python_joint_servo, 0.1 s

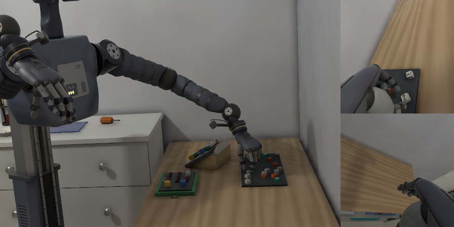R joints 36 100 -15 117 -87 72 -155, 436 -428 442, 0 0 -100, 100 0 0, 96, tips 15 -12 123, 21 106 124, 4 106 125, -13 107 122, -28 104 102. L joints 25 67 -47 77 97 -35 -40, 510 461 45, 0 0 -100, -89 46 0, 11, tips 15 -28 124, 16 -65 125, 6 -43 74, -10 -40 66, -22 -39 59. Torso joints 793. Base. Camera 1296 -1282 675, -53 83 -21, 85 52 -7
right.servo_j([0.631, 1.752, -0.254, 2.041, -1.526, 1.251, -2.700])
right.gripper.move(0.096)
right.move_thumb(0.015, -0.012, 0.123)
right.move_index(0.021, 0.106, 0.124)
right.move_middle(0.004, 0.106, 0.125)
right.move_ring(-0.013, 0.107, 0.122)
right.move_little(-0.028, 0.104, 0.102)
left.servo_j([0.432, 1.167, -0.820, 1.336, 1.700, -0.604, -0.691])
left.gripper.move(0.011)
left.move_thumb(0.015, -0.028, 0.124)
left.move_index(0.016, -0.065, 0.125)
left.move_middle(0.006, -0.043, 0.074)
left.move_ring(-0.010, -0.040, 0.066)
left.move_little(-0.022, -0.039, 0.059)
torso.move(0.793)
base.move(0.000, 0.000, 0.000)

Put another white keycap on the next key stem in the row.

left.servo_j([0.422, 1.141, -0.819, 1.307, 1.705, -0.593, -0.719])
left.gripper.move(0.012)
left.move_middle(0.007, -0.043, 0.074)
left.move_little(-0.022, -0.039, 0.060)
